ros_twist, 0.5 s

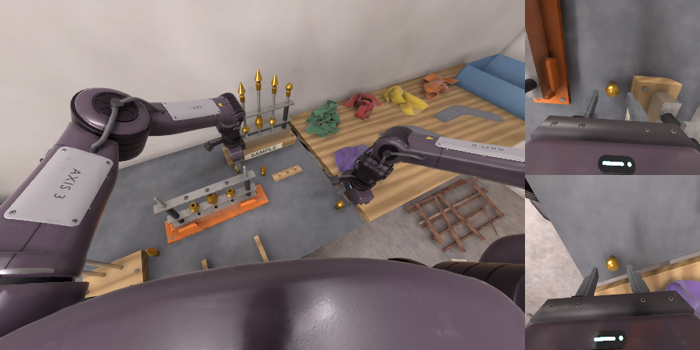R 373 -342 930, 0 0 -100, 100 5 0, 52. L 595 51 923, 0 0 -100, 95 31 0, 52. Base. Camera 127 -11 1520, 55 -6 -83, -11 -99 0

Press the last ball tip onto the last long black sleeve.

right_twist: {linear: {x: 0.000, y: 0.000, z: 0.000}, angular: {x: 0.00, y: 0.00, z: 0.00}}
right_gripper: {position: 0.052}
left_twist: {linear: {x: 0.001, y: 0.001, z: -0.089}, angular: {x: 0.00, y: -0.01, z: 0.02}}
left_gripper: {position: 0.012}
cmd_vel: {linear: {x: 0.000, y: 0.000}, angular: {z: 0.000}}
